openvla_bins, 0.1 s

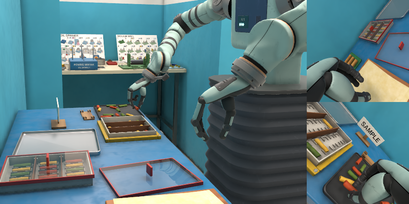R -67 16 1409, -3 98 21, -96 3 -28, 2, tips 12 29 104, 13 50 105, 5 37 61. L 114 60 675, -2 98 22, 100 0 10, 22, tips 13 -22 105, 17 -56 106, 3 -57 105. Base. Camera 1166, 2 -98 -22

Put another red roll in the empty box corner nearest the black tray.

118 126 111 125 126 138 0 128 128 128 128 128 128 128 128 128 128 128 128 128 128 128 70 128 128 128 128 128 128 128 128 128 128 128 128
